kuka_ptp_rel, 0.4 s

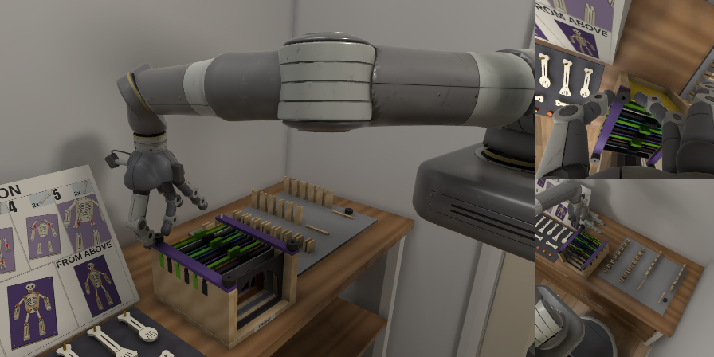R joints -80 85 -80 83 54 95 33, 557 393 155, 2 -3 -100, 44 -90 3, 31, tips 0 -28 176, 30 120 161, 0 26 178, -30 124 157. Torso joints 885. Base. Camera -159 740 559, 70 -62 -35, -65 -76 4

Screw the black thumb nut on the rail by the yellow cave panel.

PTP_REL {A1 1.04, A2 -7.05, A3 7.72, A4 2.00, A5 -2.40, A6 -10.18, A7 -41.17}
GRIP(31.1)
